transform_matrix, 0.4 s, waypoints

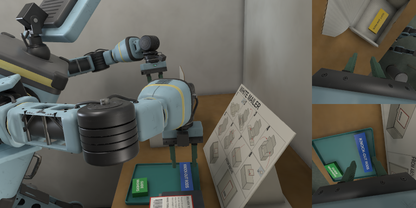R 505 -286 66, 0 -1 -100, 95 -33 0, 48. L 576 212 152, 1 -22 -97, -100 -8 1, 40. Base. Camera 271 -930 497, 24 91 -33, 96 -28 -9
right matrix: 0.325 0.946 0.000 0.505 0.946 -0.325 -0.007 -0.286 -0.007 0.002 -1.000 0.066; gripper: 0.048
left matrix: 0.077 -0.997 0.007 0.576 -0.972 -0.077 -0.223 0.212 0.223 0.010 -0.975 0.152; gripper: 0.040
base: 0.000 0.000 0.000

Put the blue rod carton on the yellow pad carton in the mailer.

right matrix: 0.325 0.946 0.000 0.506 0.946 -0.325 -0.007 -0.286 -0.007 0.003 -1.000 0.042; gripper: 0.051
left matrix: 0.077 -0.997 0.007 0.576 -0.972 -0.077 -0.223 0.212 0.223 0.011 -0.975 0.152; gripper: 0.039
